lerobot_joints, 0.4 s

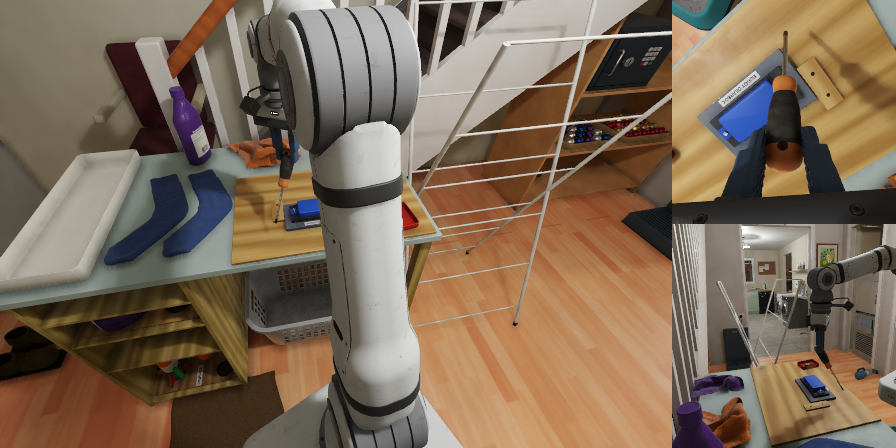R joints 13 15 89 -1 77 41, 554 -118 201, -2 -1 -100, 81 59 -2, 27. Torso joints 323. Camera -7 106 567, 60 -38 -70, -53 -85 0
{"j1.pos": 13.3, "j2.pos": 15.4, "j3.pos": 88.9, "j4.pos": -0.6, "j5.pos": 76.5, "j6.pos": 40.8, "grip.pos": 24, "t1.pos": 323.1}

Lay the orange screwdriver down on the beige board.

{"j1.pos": 12.9, "j2.pos": 15.5, "j3.pos": 88.8, "j4.pos": -0.7, "j5.pos": 76.3, "j6.pos": -8.3, "grip.pos": 16, "t1.pos": 323.1}
